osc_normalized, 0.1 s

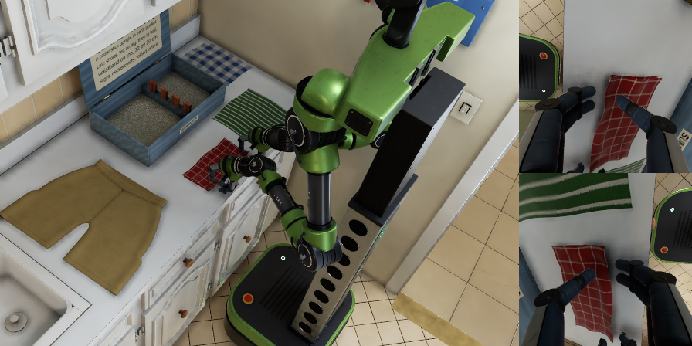R 380 -8 35, 34 1 -94, -94 -3 -34, 28, tips 0 -23 145, 12 22 146, -12 22 146. L 373 166 33, 34 5 -94, 93 13 34, 28, tips 0 24 146, 12 -22 146, -12 -22 147. Base. Camera -259 1169 1539, 28 -58 -77, -79 -59 15

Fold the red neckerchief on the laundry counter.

[-0.005, 0.000, 0.043, -0.004, 0.014, 0.000, 0.47, 0.000, 0.000, 0.000, 0.000, 0.000, 0.000, 0.000, 0.000, 0.000, -0.004, -0.001, 0.044, 0.003, 0.013, 0.000, 0.46, 0.000, 0.000, 0.000, 0.000, 0.000, 0.000, 0.000, 0.000, 0.000, 0.000, 0.000, 0.000]
